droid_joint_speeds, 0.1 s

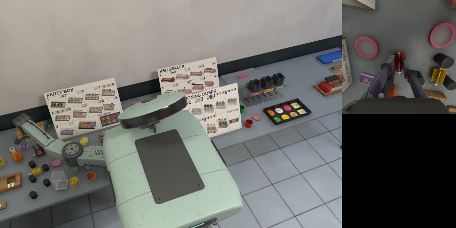R joints -75 93 89 43 -92 -93 113, 634 564 824, 0 0 -100, -98 -18 0, 18. Torso joints 611. Base. Camera -505 168 2107, 65 -24 -72, -34 -94 0

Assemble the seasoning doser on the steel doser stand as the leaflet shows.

[0.07, 0.12, -0.09, -0.13, -0.01, -0.16, 0.05, 0.87, 0.000, 0.000, 0.000, 0.00]
